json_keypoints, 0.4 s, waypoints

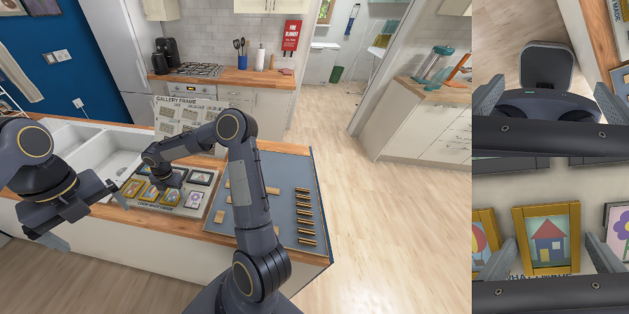R 512 -223 39, 0 0 -100, -88 -48 0, 84. L 378 -6 281, 0 0 -100, 0 -100 0, 110. Base. Head -50 42. Camera 27 -65 644, 47 -57 -67, -77 -64 0
{"right": {"points": [511.9, -222.9, 159.5, 557.2, -198.0, 39.3, 466.2, -248.2, 39.6]}, "left": {"points": [378.0, -5.8, 401.2, 377.8, -70.7, 281.1, 377.7, 59.3, 281.3]}, "base": [0.0, 0.0, 0.000], "head": [-0.873, 0.736]}

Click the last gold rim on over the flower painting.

{"right": {"points": [492.8, -278.0, 199.5, 541.2, -235.0, 79.4, 444.1, -321.4, 79.6]}, "left": {"points": [378.0, -5.7, 401.7, 377.9, -70.5, 281.6, 377.9, 59.5, 281.8]}, "base": [0.5, 0.9, 0.000], "head": [-0.872, 0.736]}
